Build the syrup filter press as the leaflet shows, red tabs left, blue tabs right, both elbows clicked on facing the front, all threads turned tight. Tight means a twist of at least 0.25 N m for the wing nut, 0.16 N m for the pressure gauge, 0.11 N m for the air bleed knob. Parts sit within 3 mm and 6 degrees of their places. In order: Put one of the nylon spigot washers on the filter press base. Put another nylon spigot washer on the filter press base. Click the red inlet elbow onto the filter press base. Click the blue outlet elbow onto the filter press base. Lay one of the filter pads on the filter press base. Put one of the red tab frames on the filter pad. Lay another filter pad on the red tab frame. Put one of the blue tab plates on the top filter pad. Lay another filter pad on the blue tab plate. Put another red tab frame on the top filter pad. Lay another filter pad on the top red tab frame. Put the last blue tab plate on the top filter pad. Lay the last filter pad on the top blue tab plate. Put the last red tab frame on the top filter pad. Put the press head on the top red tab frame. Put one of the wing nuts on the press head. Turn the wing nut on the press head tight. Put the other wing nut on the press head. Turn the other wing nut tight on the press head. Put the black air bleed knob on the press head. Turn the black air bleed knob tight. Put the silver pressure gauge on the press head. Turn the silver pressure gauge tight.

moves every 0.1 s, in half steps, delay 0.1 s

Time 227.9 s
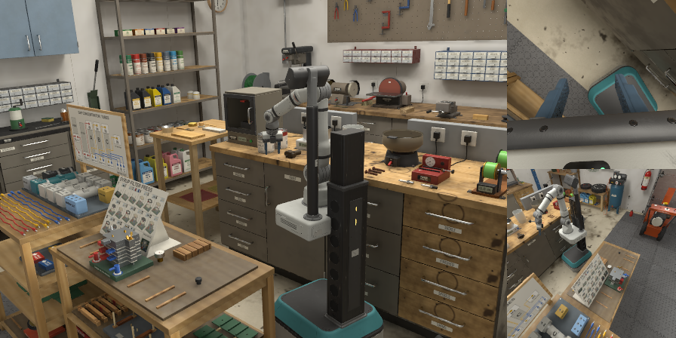C517 R518669883498597525600500508060e573575802

R504500495 B524517515
R504500495 B521517513
B519518511
B517519508
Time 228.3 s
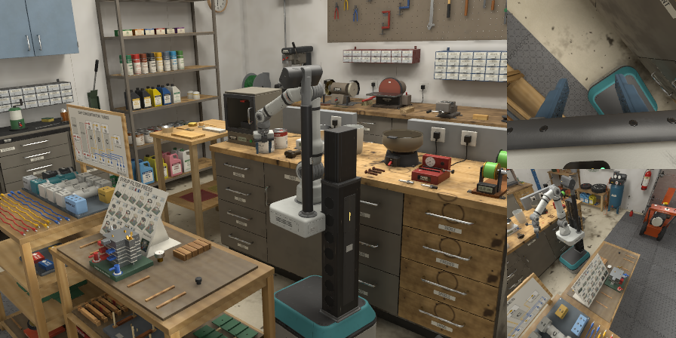C517 R508669888497597525599500513060e568575808

R498500496 B515519505
B513519503
B511520501
B509521500
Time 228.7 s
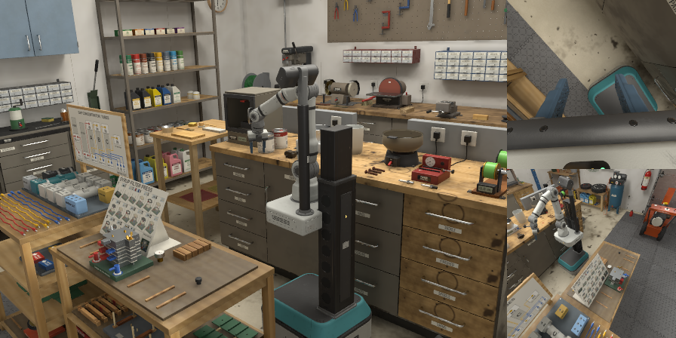C517 R499669891496597525598500518060e563575814

B507521499
B505521497
hold
hold
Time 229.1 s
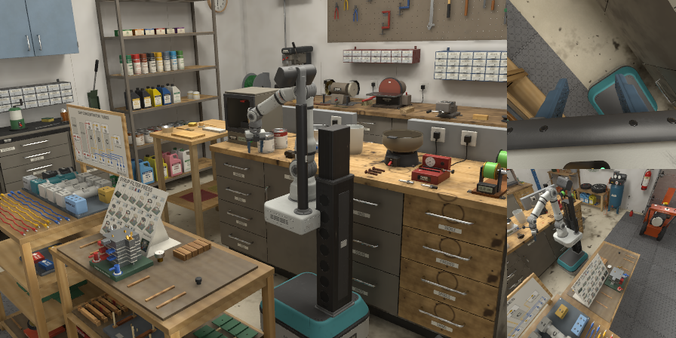C517 R497669893495597525598500518060e562575816

hold
hold
hold
hold
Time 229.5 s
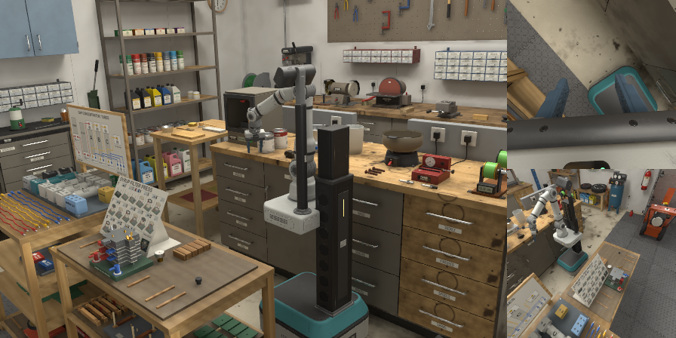C517 R496669893495597525598500518060e561575817

R500500497 B500500500
R500490497e486488512
R500474497e486470512
R501458496e486456512
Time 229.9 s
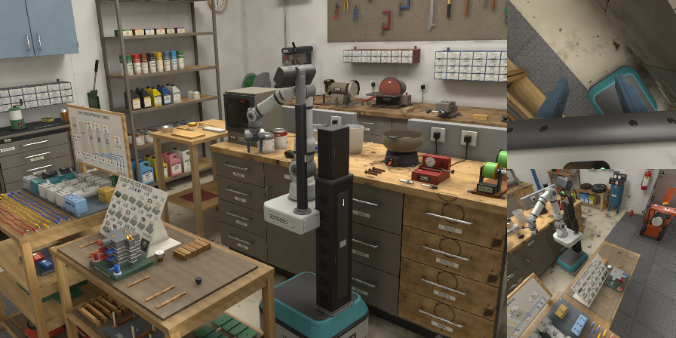C517 R496667894495597525598500518060e561573817

R502450494e487454510
R498452496e486456512
R498460496e485456514
R500478497e482466517
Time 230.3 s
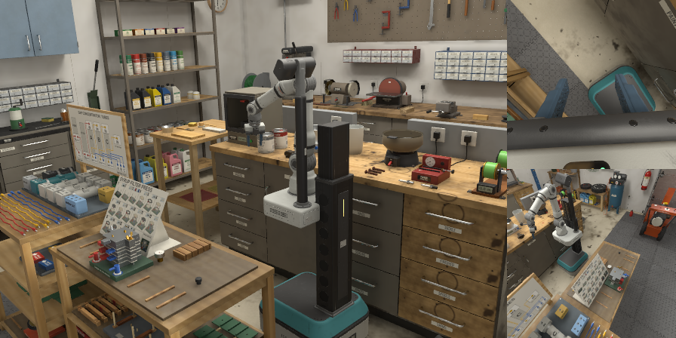C517 R496658893495597525598500518060e562566816

hold
hold
hold
hold
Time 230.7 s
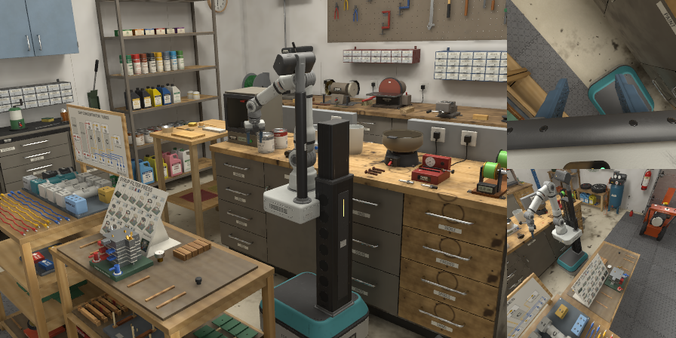C517 R496655893495597525598500518060e561561817

hold
B502500503
B509500510
R498500496 B520500521
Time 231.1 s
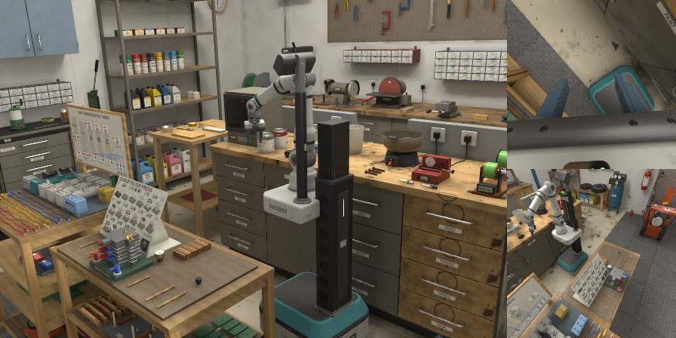C517 R496655893495597525598500518060e561562817

B530501537
B539501549
R481510498 B546500555
B550499563
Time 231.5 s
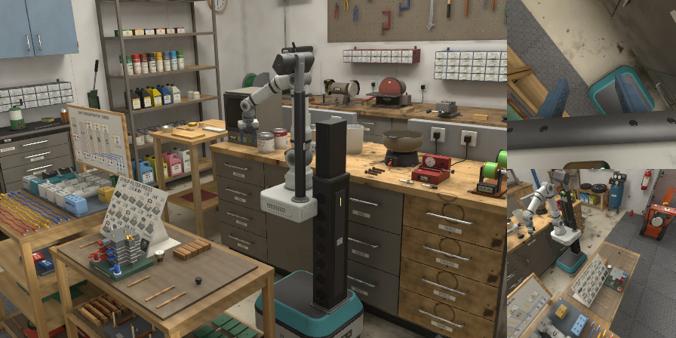C517 R484655895494597525597500525060e551561825

B551500571
B551504572
B550506572
B540506566
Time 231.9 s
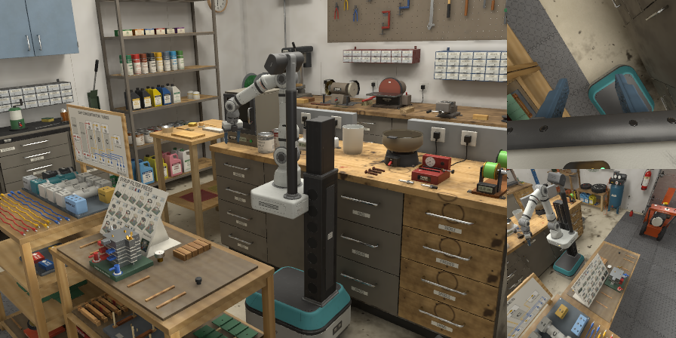C517 R456654897489596525592500539060e528561842

B525503554
B525506541
B516509519
R484510508 B501506508
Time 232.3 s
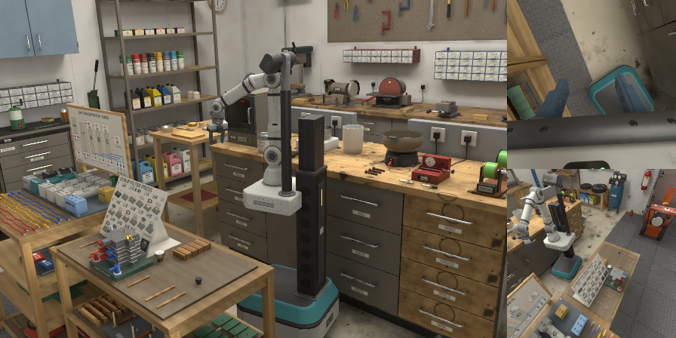C517 R437654893487596523587500550060e519561847

B499506511
B502506519
B507506531
B510506541
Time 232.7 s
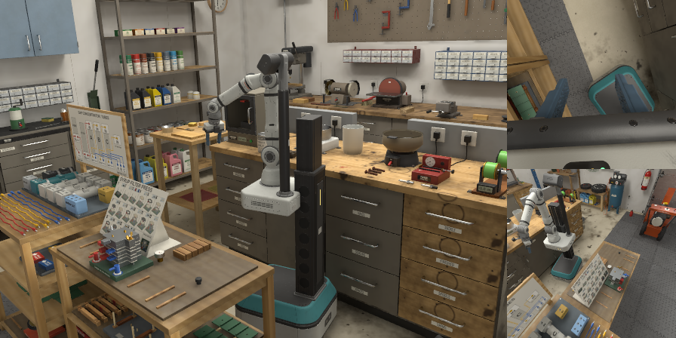C517 R435655894487597522586500551060e518561847

B498500497
R479512514 B490499481
R477516520 B487497470
hold
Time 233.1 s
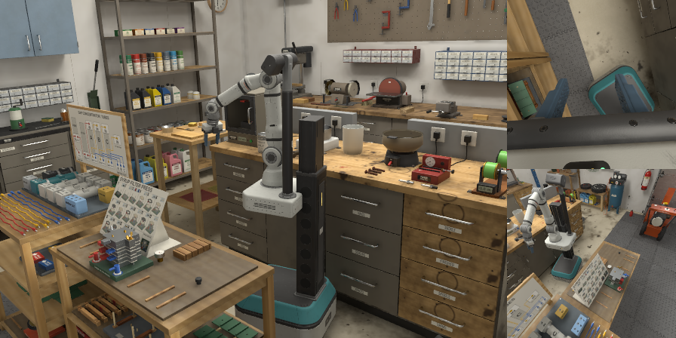C517 R434655891486597522585500553060e514562848

R503494490
hold
hold
hold
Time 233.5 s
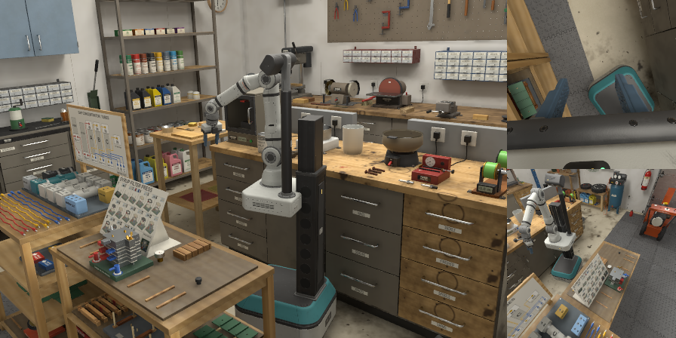C517 R434655892486597522585500553060e514562848

hold
hold
hold
hold
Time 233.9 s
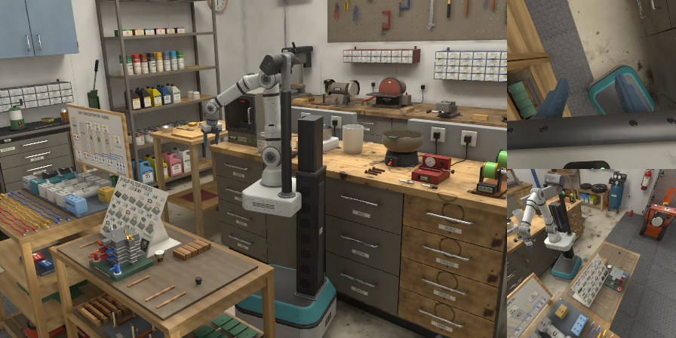C517 R434655892486597522585500553060e514562848

R496504499 B500500500
hold
hold
R495504504
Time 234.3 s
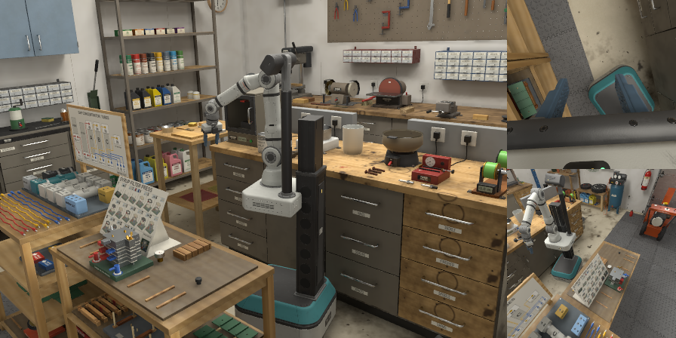C517 R434655891486597522585500553060e514562848

hold
hold
B499500498
B498500494
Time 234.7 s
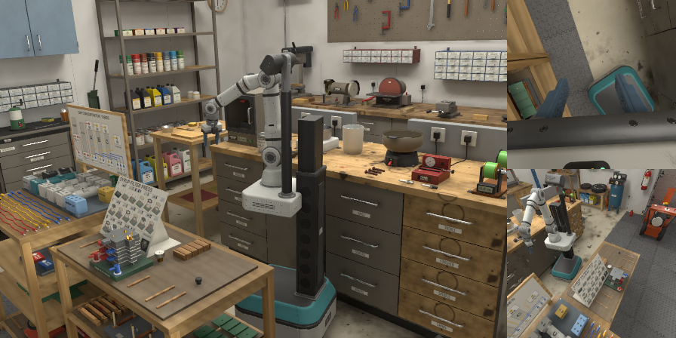C517 R434655892486597522585500553060e514562848

B496500490
B495500487
R497504500 B500500500
B506500500
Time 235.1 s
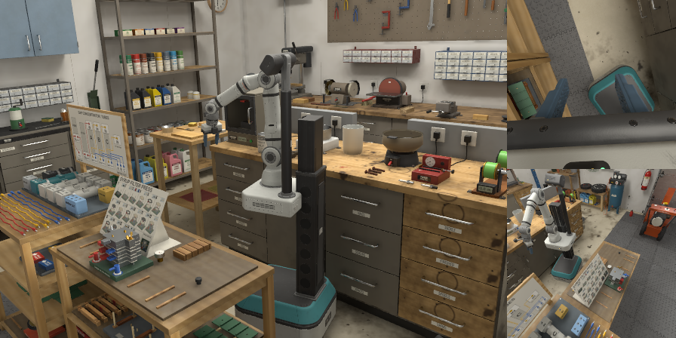C517 R434655892486597522585500553060e514562848

B517500500
B532500500
B540500501
B540501502
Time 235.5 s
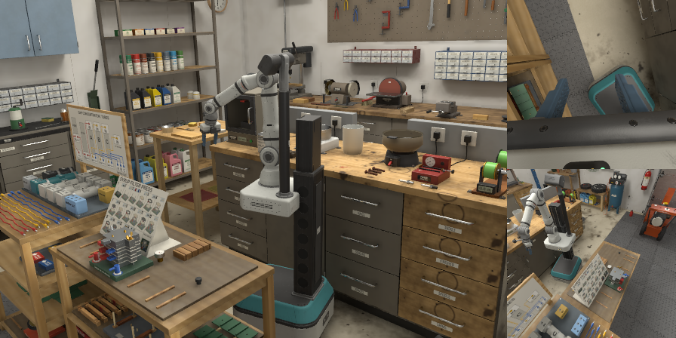C517 R430655894486597522585500553060e509562851

B532501502
B519501503
B512501508
B517501520
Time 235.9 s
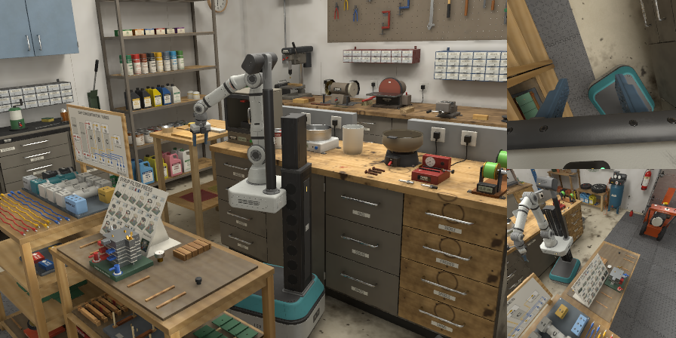C517 R418656901487597522585500553060e503561854

B529502536
R482512504 B539501548
B542501557
B539502562
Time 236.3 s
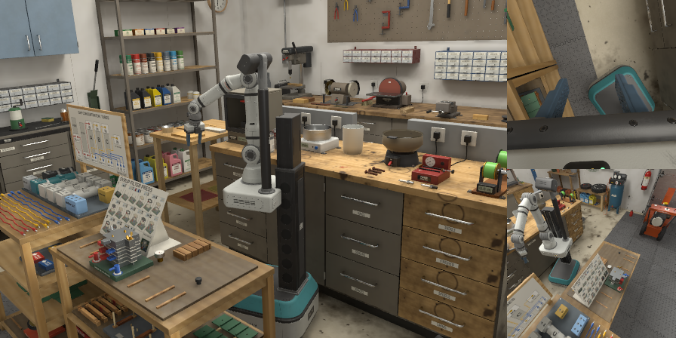C517 R403656900485597521581500558060e490561859

R501500496 B534505552
B521504537
B505502523
R514494498 B500504513
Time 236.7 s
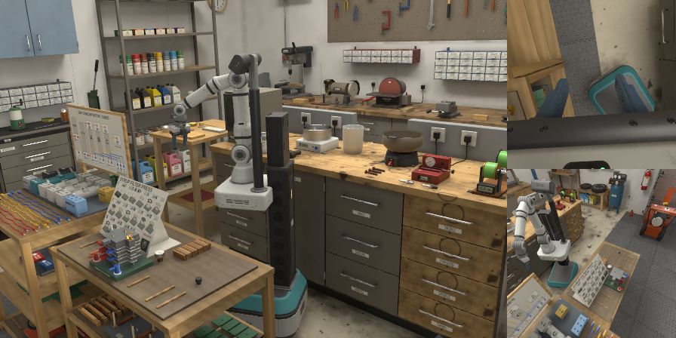C517 R387657893484597519575499567060e481561862

R498502496 B501505519
B506505531
B509504540
B511504551
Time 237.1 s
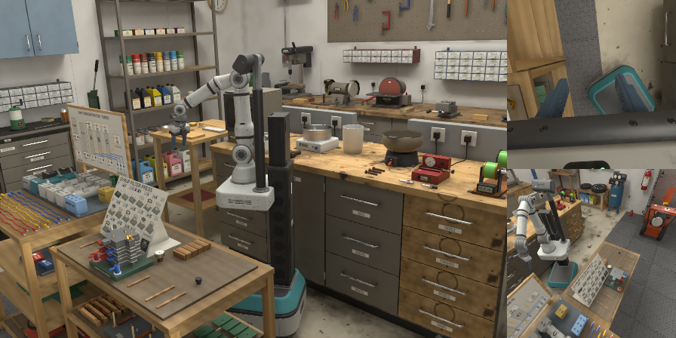C517 R386656888482597518571500570060e478561861

R504500495 B516506562
R500500487 B520507569
B512504576
B514506590
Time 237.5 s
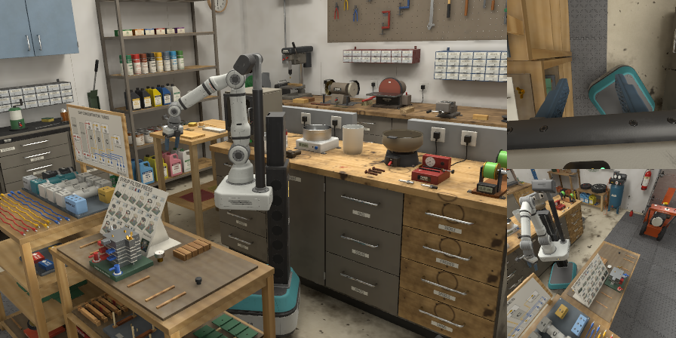C517 R378656873480597517562499579060e473561861

R511496496 B530510598
B527507596
B514501596
B524505604
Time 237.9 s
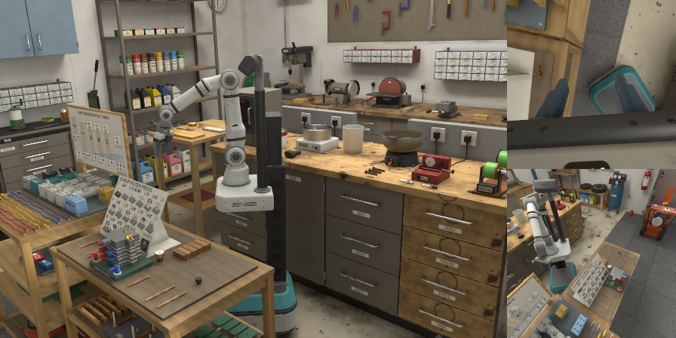C517 R369657850478597511543499590060e463562856

B535507610
R486512475504498498500 B518499603
B516502609
B529509608
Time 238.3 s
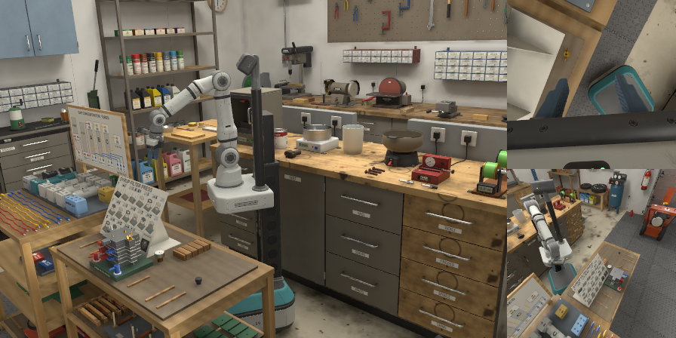C517 R365656826476597504519501598060e456561849

B521503597
B510500599
B516509579
R479520462 B516507558
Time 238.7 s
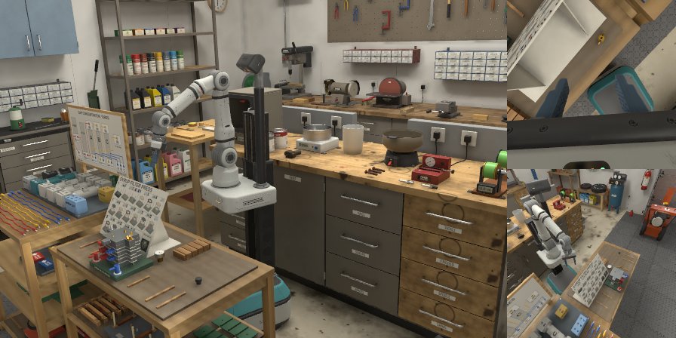C517 R374653796473596497493501600060e449562843

B515500546
B512502553
B509504550
B506503548
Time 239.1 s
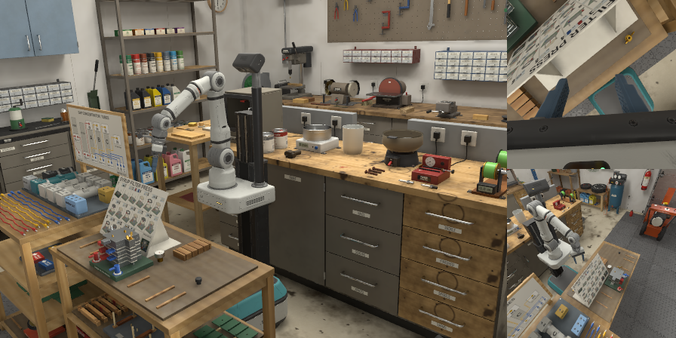C517 R377656772475597494477500597060e444562833

B506503542
B505504531
R499504492 B502503519
R496500505
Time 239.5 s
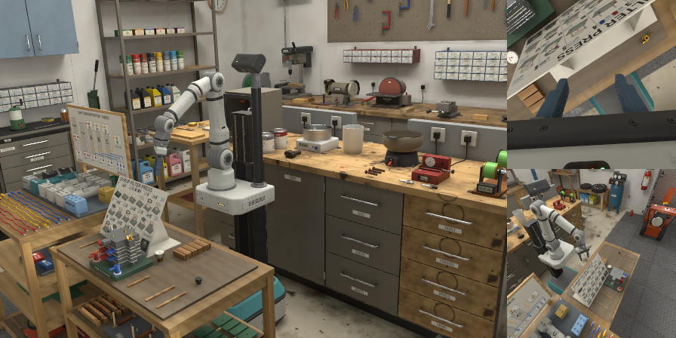C517 R382656764475597493469499595060e444562831

R496500502500502500500
hold
hold
hold
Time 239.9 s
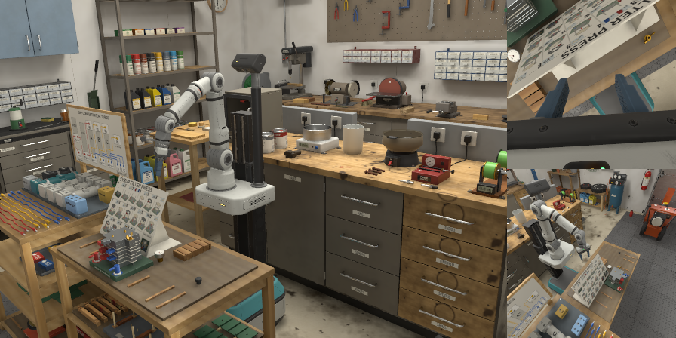C517 R382656764475597493469499595060e443562830

hold
hold
hold
hold
